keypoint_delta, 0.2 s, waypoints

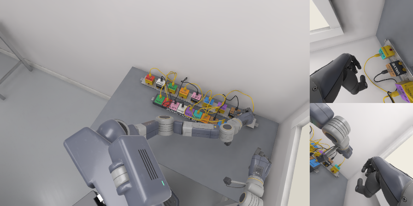R 439 993 261, 42 74 52, 22 -64 73, 11, tips 18 28 107, 17 65 108, 6 44 74, -10 40 66, -22 39 60. L 446 1051 526, 13 46 88, -99 5 12, 10, tips 18 -29 107, 17 -65 108, 6 -43 74, -10 -40 66, -21 -39 59. Base. Camera 1236, -3 87 49, 100 3 0

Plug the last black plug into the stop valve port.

R500500500499503497501498504t500499500i500500500m500500500r500500500l500500500 L498472498494527483503527483t500500500i500500500m500500500r500500500l500500500 B500500500
